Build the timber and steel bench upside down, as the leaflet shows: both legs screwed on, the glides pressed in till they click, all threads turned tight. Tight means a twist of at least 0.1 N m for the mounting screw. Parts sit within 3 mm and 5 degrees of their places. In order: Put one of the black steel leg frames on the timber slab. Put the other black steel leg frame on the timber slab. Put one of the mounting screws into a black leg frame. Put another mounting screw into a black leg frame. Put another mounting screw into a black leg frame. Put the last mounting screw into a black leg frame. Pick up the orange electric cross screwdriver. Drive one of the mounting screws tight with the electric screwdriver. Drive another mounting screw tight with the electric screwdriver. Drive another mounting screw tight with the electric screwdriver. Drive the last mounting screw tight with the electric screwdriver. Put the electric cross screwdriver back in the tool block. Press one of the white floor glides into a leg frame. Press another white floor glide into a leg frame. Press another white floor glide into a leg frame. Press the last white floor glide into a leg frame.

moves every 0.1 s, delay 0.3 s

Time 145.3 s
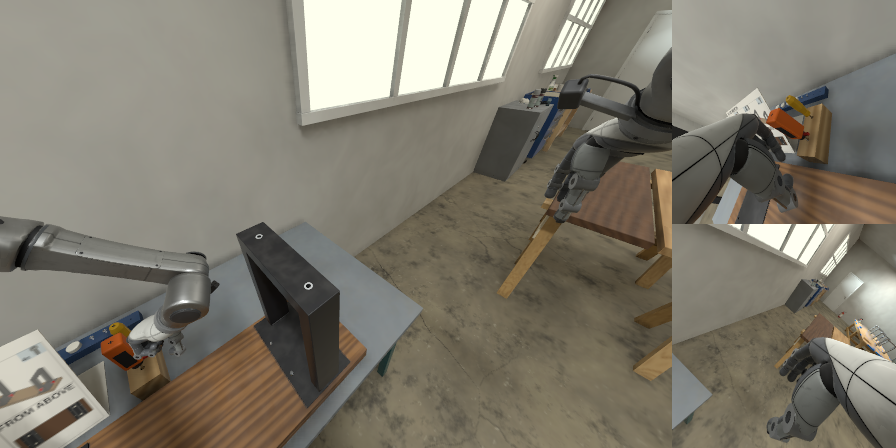C537 R590553333500600500560500580062t512512634i525590635m506590635r489591631e644524264 L391647321491597480599507491010t517468622i518430623m507453580r489457571e366542301 E498537

L476479532501497500500
L478483525501497500500
L484487518501498500500
L489491512501498501500
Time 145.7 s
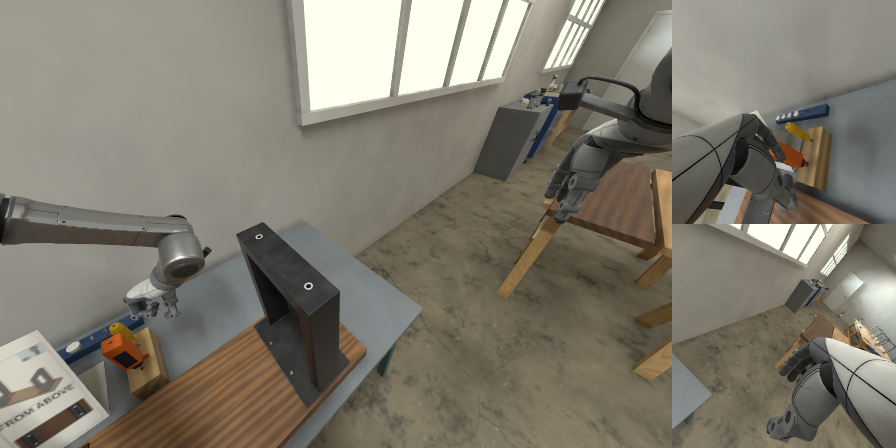C537 R590553333500600500560500580062t512512634i525590635m506590635r489591631e644524264 L382637337492597479600507496010t517468622i518430623m507453580r489457571e365536298 E498537

L494495505501499501500
hold
hold
hold
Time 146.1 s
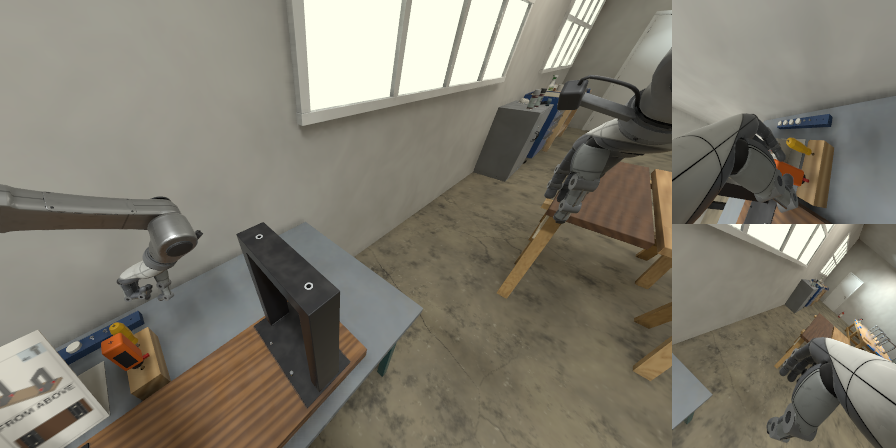C537 R590553333500600500560500580062t512512634i525590635m506590635r489591631e644524264 L377633343493597479600507499010t517468622i518430623m507453580r489457571e365535297 E498537

hold
hold
L499500499
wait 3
R500500499 L500500499
R500504499e500507502 L500504499e502504502
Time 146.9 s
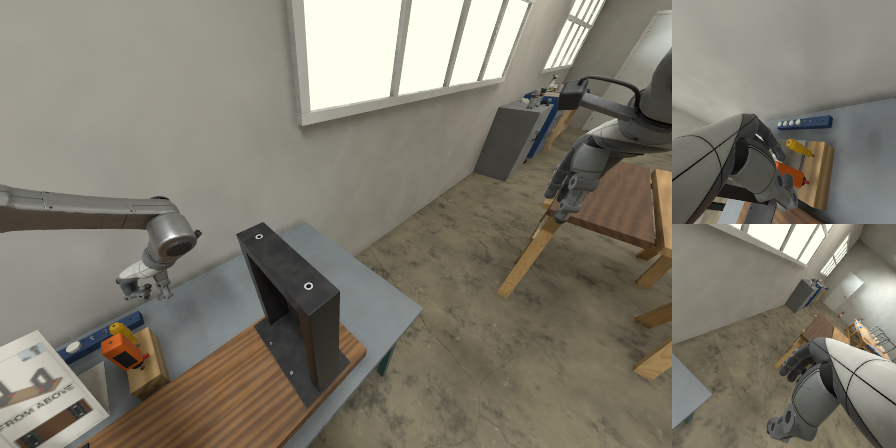C537 R590553333500600500560500580062t512512634i525590635m506590635r489591631e644524264 L377633343492598479600508498010t517468622i518430623m507453580r489457571e364535297 E498537

R500510499e500513502 L500510499e502510502
R500515499e500519502 L500515499e501517502
R500519499e500522502 L500519499e501521501
R500523498e500525502 L500524499e501525502
R500527498e501526501 L500527499e501527503
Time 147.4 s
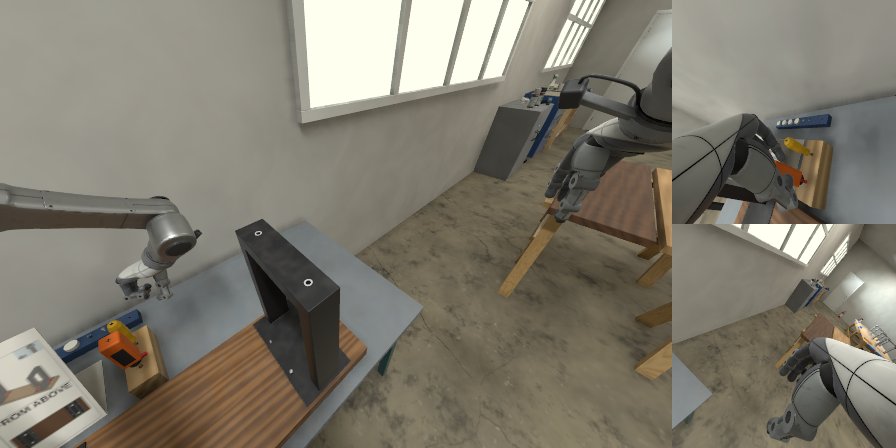C537 R590553333500600500560500580062t512512634i525590635m506590635r489591631e644523264 L377633343492598479600507498010t517468622i518430623m507453580r489457571e365533298 E498537

R500528499e501525501 L500527499e501527504
R500524499e500523501 L500524499e501525503
R500521499e500523502 L500521499e501523502
R500521498e500524502 L500521499e501523501
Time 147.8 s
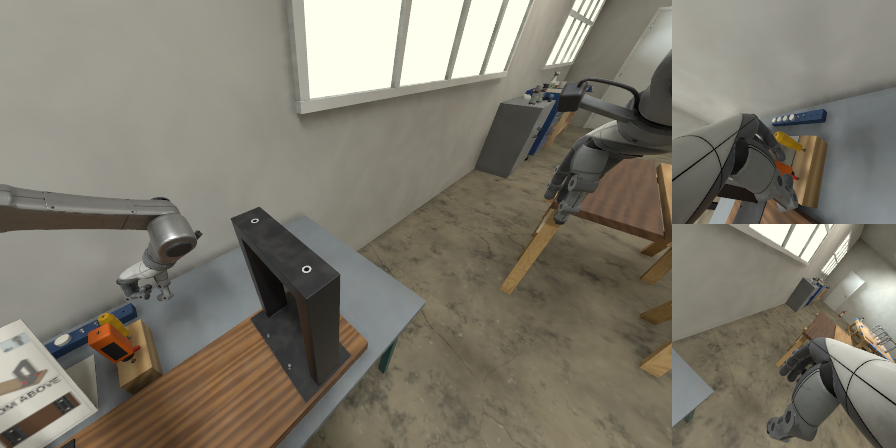C537 R590554333500600500560500580062t512512634i525590635m506590635r489591631e644524264 L377635343492598479600508499010t517468622i518430623m507453580r489457571e365535298 E498537

R499523498e500524502 L500523499e501524502
R499523499e500524502 L500523499e501524502
R500521499e500524503 L500522499e501524501
R500522499e500525502 L500522499e501524501
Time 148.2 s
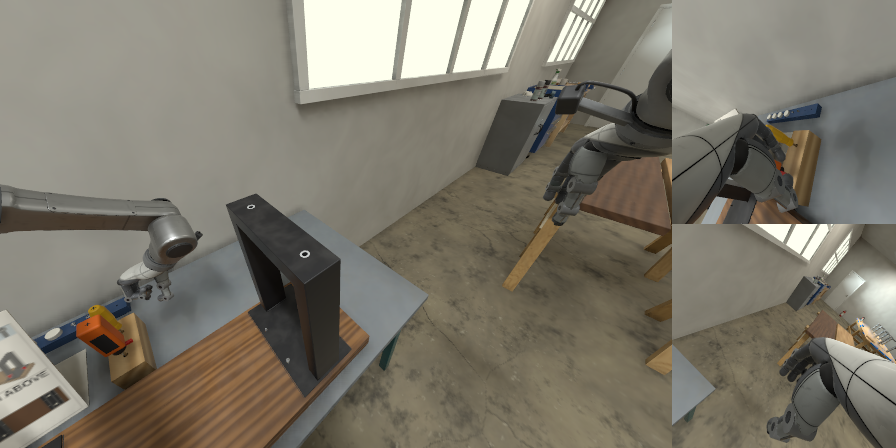C537 R590554333500600500560500580062t512512634i525590635m506590635r489591631e644524264 L377635343492598479600507498010t517468622i518430623m507453580r489457571e365535298 E498537

R500522499e500524502 L500521499e501524501
R500522499e500524502 L500522499e501524501
R500522499e500524502 L500523499e501524502
R500522499e500524502 L500523499e501524502
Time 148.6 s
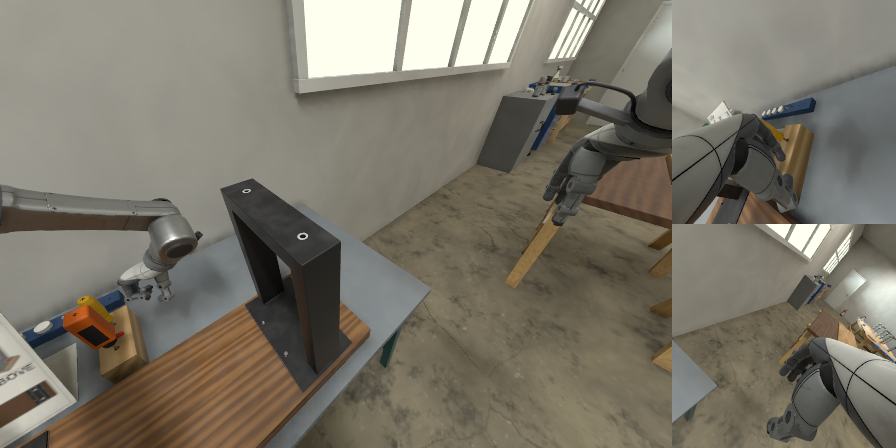C537 R590554333500600500560500580062t512512634i525590635m506590635r489591631e644524264 L377635343492598479600508498010t517468622i518430623m507453580r489457571e365535298 E498537

R500522499e500524502 L500522499e501524501
R500521498e500524502 L500520499e500523501
R500518498e500523503 L500517499e500521500
R500513499e499520504 L500513499e500517499
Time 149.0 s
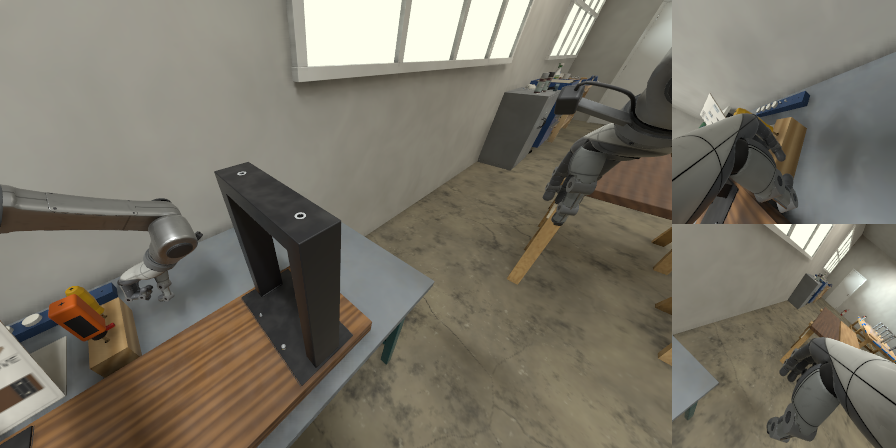C537 R590554333500600500560500580062t512512634i525590635m506590635r489591631e644524264 L377635343492598479600507498010t517468622i518430623m507453580r489457571e365535298 E498537

R500508499e500513503 L500508499e500511500
hold
hold
hold
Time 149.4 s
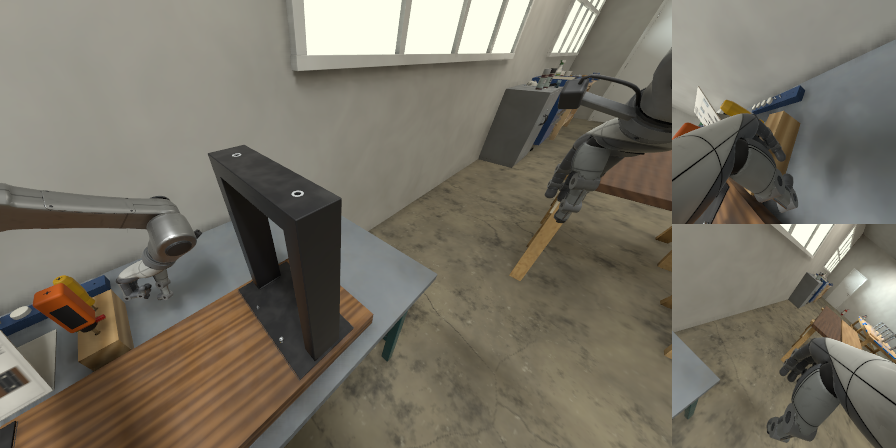C537 R590552333500600500560500580062t512512634i525590635m506590635r489591631e644524265 L377633343492598479600507498010t517468622i518430623m507453580r489457571e365534297 E498537

hold
L491499503500501500500
L482498507500502500500
R499499499 L472496512500503500500
L465494517500503500500
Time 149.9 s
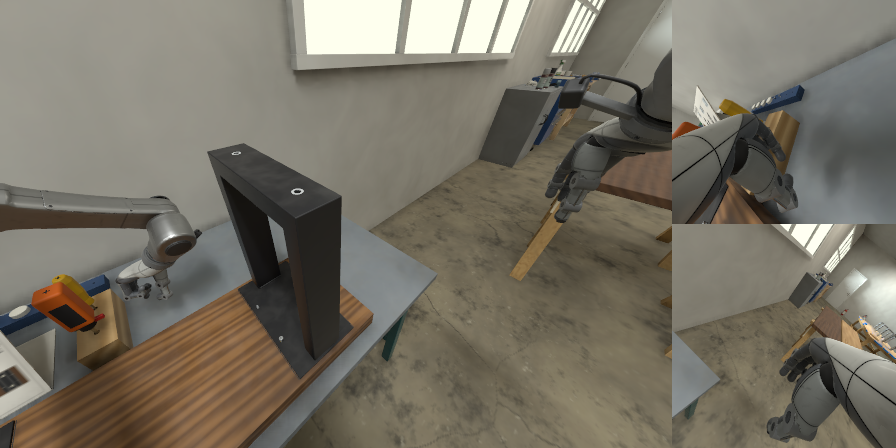C537 R590553333500600500560500580062t512512634i525590635m506590635r489591631e644524265 L376633343492598479600507498010t517468622i518430623m507453580r489457571e364534297 E498537

L460492523501503500500
L456490525501504500500
L452492520
L449495513501502500500
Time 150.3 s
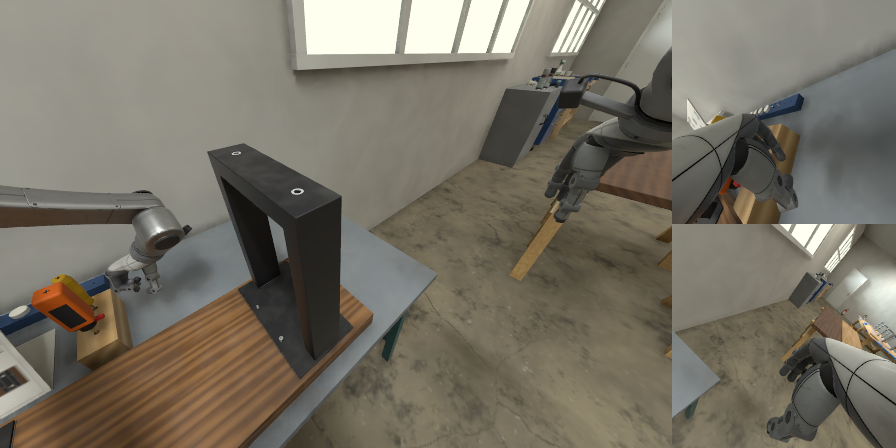C537 R590553333500600500560500580062t512512634i525590635m506590635r489591631e644524265 L364631350492597479600507494010t517468622i518430623m507453580r489457571e362534294 E498537

L447499505501502500500
L445501499
L445503495501501501500e494506492
L446504493501501501500
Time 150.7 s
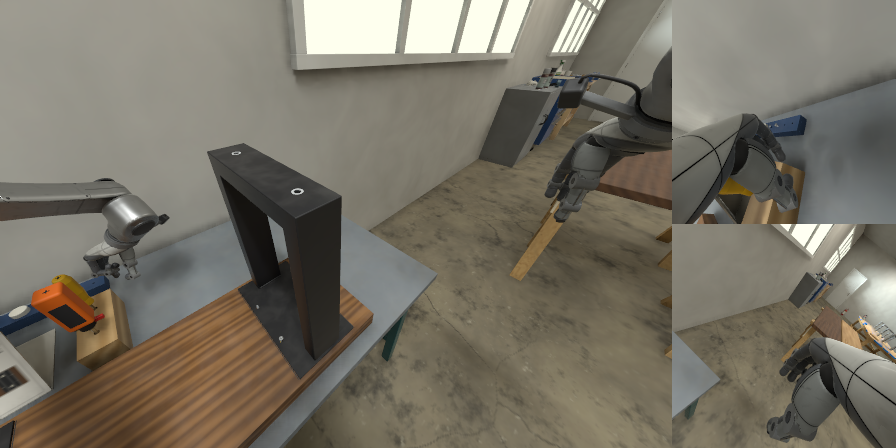C537 R590553333500600500560500580062t512512634i525590635m506590635r489591631e644524265 L343629358492597479599506491010t517468622i518430623m507453580r489457571e360536291 E498537

L447505492
L448505491501501501500
L453505492
L460504493501501501500
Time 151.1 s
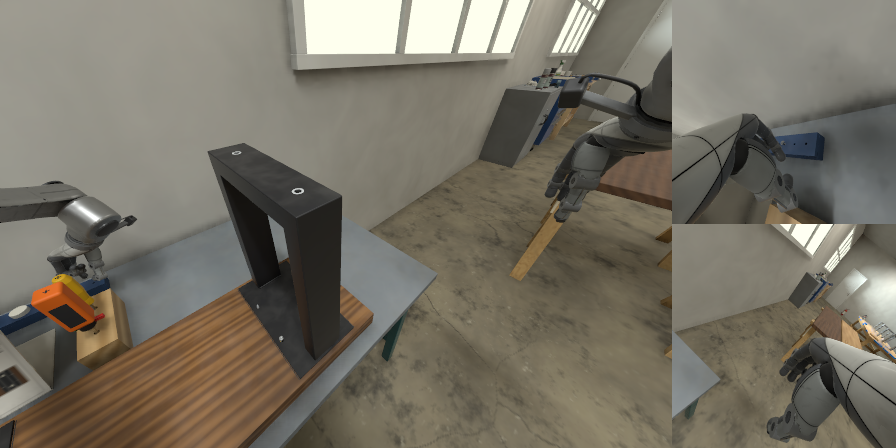C537 R590552333500600500560500580062t512512634i525590635m506590635r489591631e644524265 L320630356492597479599506489010t517468622i518430623m507453580r489457571e357539288 E498537

L472503494
L482501496
L491500498
hold
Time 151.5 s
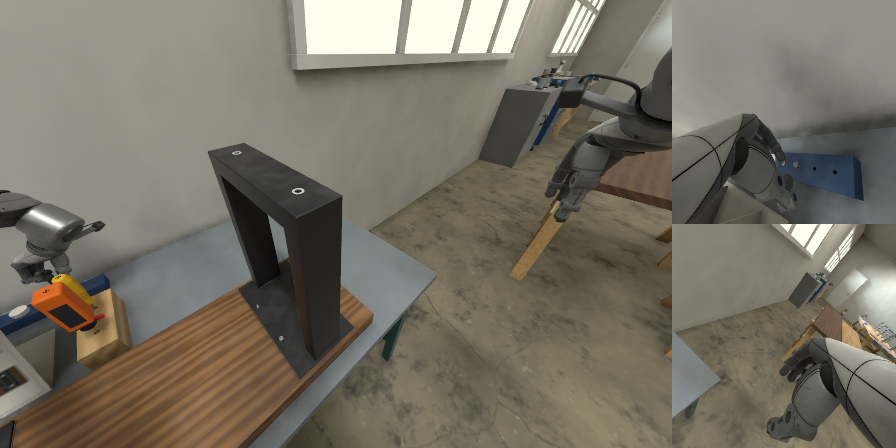C537 R590552333500600500560500580062t512512634i525590635m506590635r489591631e644524265 L301633353491597479599506488010t517468622i518430623m507453580r489457571e356544287 E498537

L501499499
hold
L501499499
L501504499
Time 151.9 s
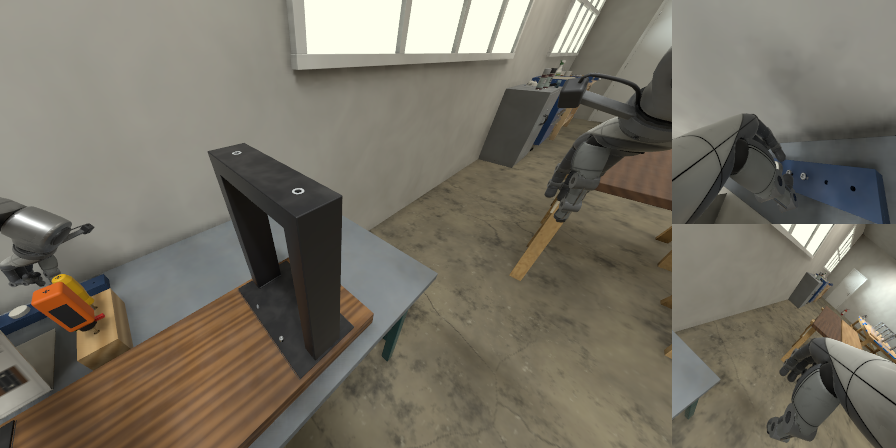C537 R590552333500600500560500580062t512512634i525590635m506590635r489591631e644524265 L297633353491597480599507488010t517468622i518430623m507453580r489457571e355545287 E498537

L502509499
L502515499
L502519499
L502517499
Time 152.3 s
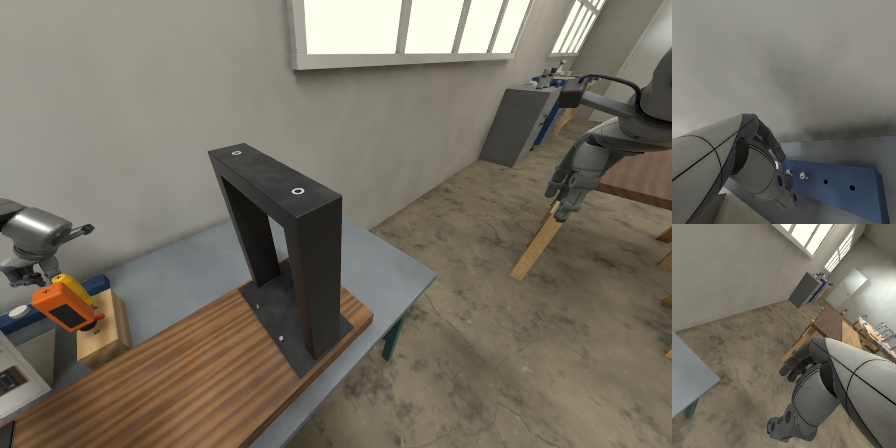C537 R590552333500600500560500580062t512512634i525590635m506590635r489591631e644524265 L297635352491597480599507488010t517468622i518430623m507453580r489457571e355546287 E498537

L501512499
L501506499501500500500
L501503499
L501501499
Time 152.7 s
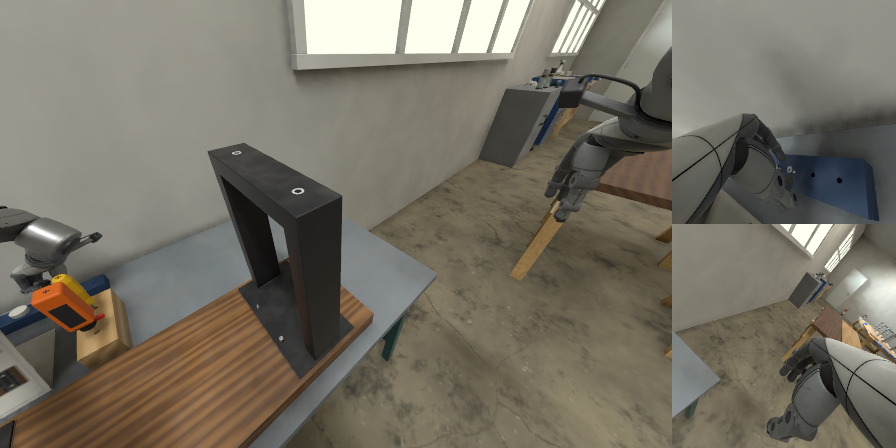C537 R590552333500600500560500580062t512512634i525590635m506590635r489591631e644524265 L298642352491597480599507488010t517468622i518430623m507453580r489457571e356551289 E498537

L500500499
hold
hold
hold
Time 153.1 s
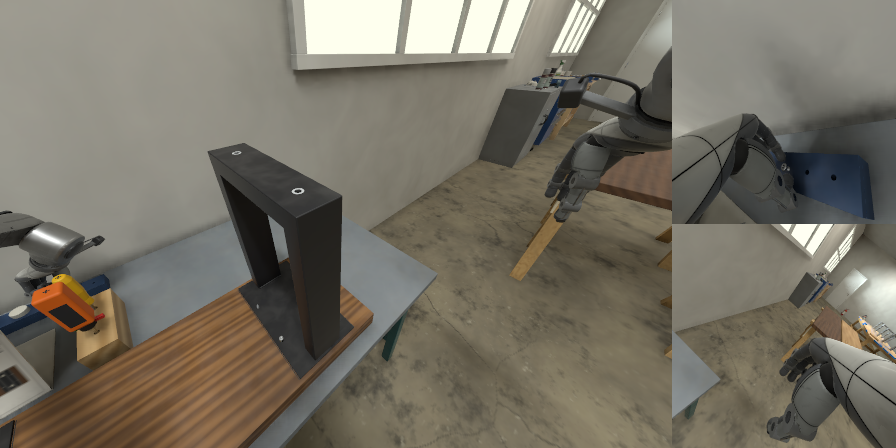C537 R590552333500600500560500580062t512512634i525590635m506590635r489591631e644524265 L298644352491598480599507488010t517468622i518430623m507453580r489457571e356551289 E498537

Lt500501500
hold
L501498500
hold
hold
L501499499
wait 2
L500498498
hold
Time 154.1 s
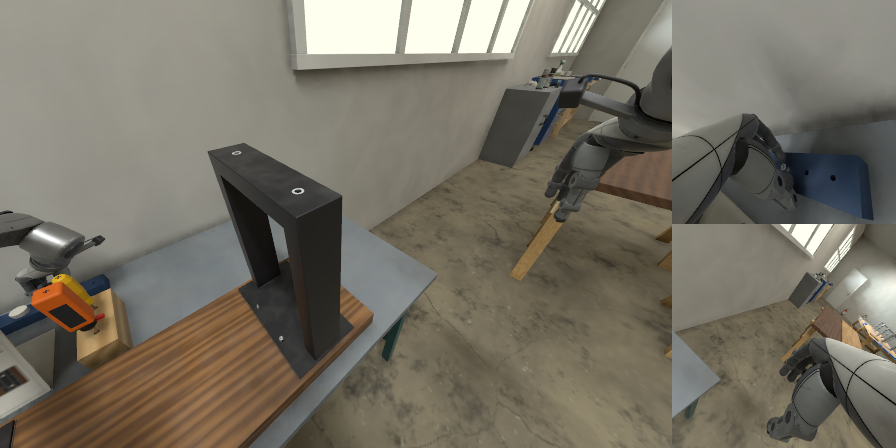C537 R590552333500600500560500580062t512512634i525590635m506590635r489591631e644524265 L298644353491598480599507488011t517469622i518430623m507453580r489457571e356551289 E498537

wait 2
Lt500497500i500503500
Lt501496500i500504500
Lt501496500i500504500
Lt501496500i501505500
Lt501496500i501505500
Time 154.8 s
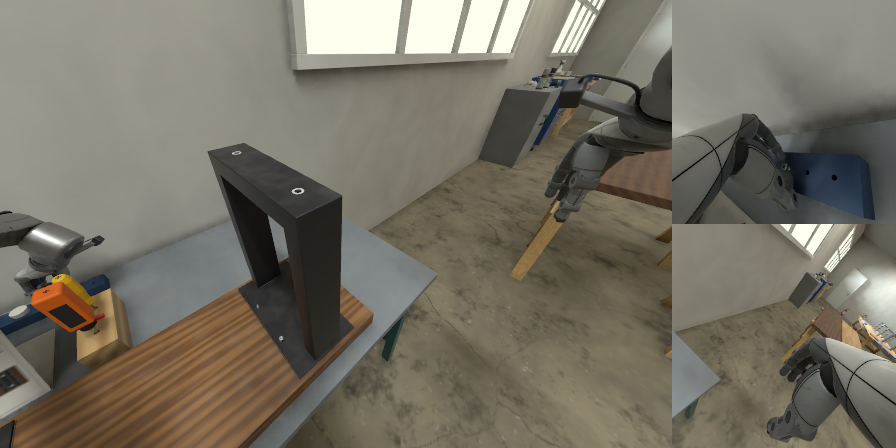C537 R590552333500600500560500580062t512512634i525590635m506590635r489591631e644524265 L298644352491598480599507488008t517466622i518432624m507453580r489457571e356551289 E498537

Lt500496500i500505500
Lt501496500i500505500
Lt499500500i500501500
Lt500498499i501503498m500500499r500500499
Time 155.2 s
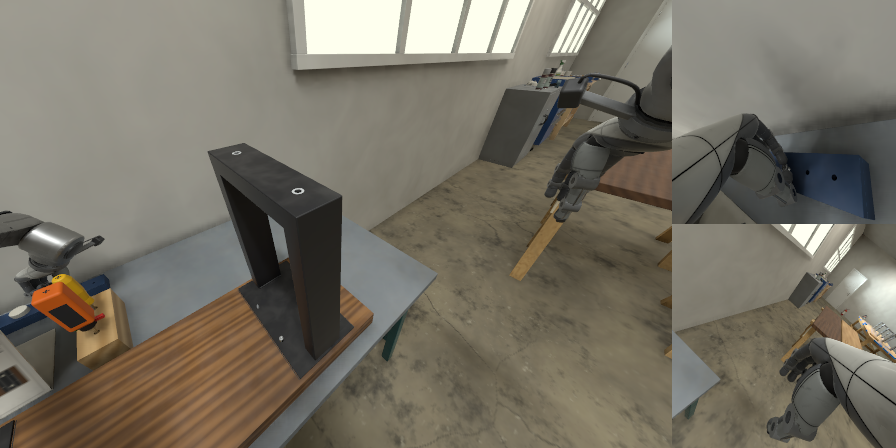C537 R590552333500600500560500580062t512512634i525590635m506590635r489591631e644524265 L298644352491598480599507488001t518462622i519437624m507453580r489457571e356551289 E498537

Lt500496498i501505497m500500496r500500497
hold
L501498499t500495499m500500497r500500497
L501496499t500495499m500500497r500500497
